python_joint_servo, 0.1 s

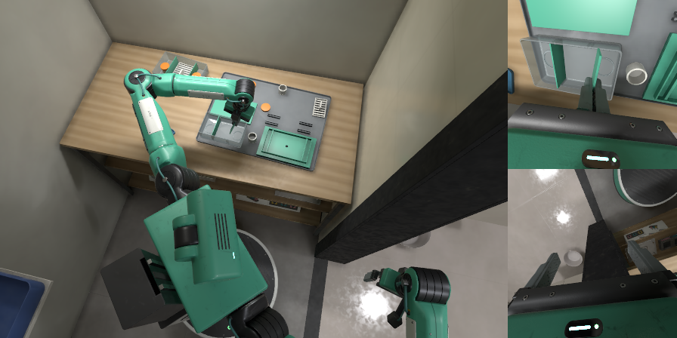R joints 139 67 -115 120 -64 99 -161, 433 -334 1092, 0 0 -100, -53 85 0, 110. L joints 112 85 -113 123 -87 101 73, 387 462 906, -20 10 -97, 56 -80 -20, 2. Torso joints 550. Base. Camera 111 -166 2014, 19 34 -92, 85 -52 -1
right.servo_j([2.422, 1.161, -2.008, 2.101, -1.114, 1.720, -2.803])
right.gripper.move(0.110)
left.servo_j([1.956, 1.487, -1.979, 2.138, -1.516, 1.758, 1.266])
left.gripper.move(0.002)
torso.move(0.550)
base.move(0.000, 0.000, 0.000)

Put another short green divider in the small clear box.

right.servo_j([2.422, 1.160, -2.008, 2.101, -1.115, 1.720, -2.803])
left.servo_j([1.942, 1.532, -1.978, 2.153, -1.518, 1.777, 1.330])
left.gripper.move(0.000)
